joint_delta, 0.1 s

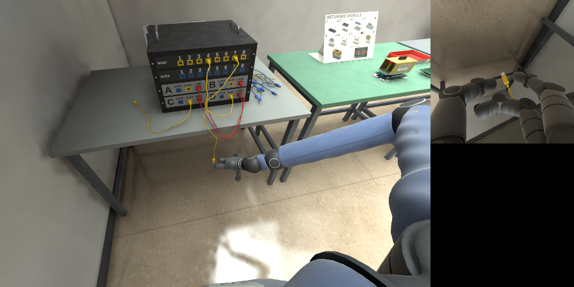R joints 72 56 -120 113 4 -31 26, 736 -206 591, 64 38 -67, -10 90 42, 2, tips 0 -22 169, 15 30 178, -15 -25 119. Torso joints 599. Base. Head -14 46. Camera 133 -26 1416, 67 -16 -72, -24 -97 0

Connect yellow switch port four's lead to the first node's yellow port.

R500498499490499520493499t500500500i500500500m500500500 B500500500 E500500
